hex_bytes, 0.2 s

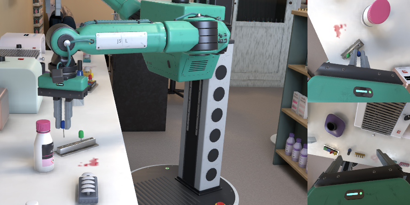R -418 158 1814, 0 100 0, -54 0 84, 110. L -208 359 994, -1 100 0, -99 -1 11, 12. Base. Camera 1218, 1 28 96, 100 -5 0

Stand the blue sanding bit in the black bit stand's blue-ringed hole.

8008008008008008000006AE83C669800800800EFA800800800
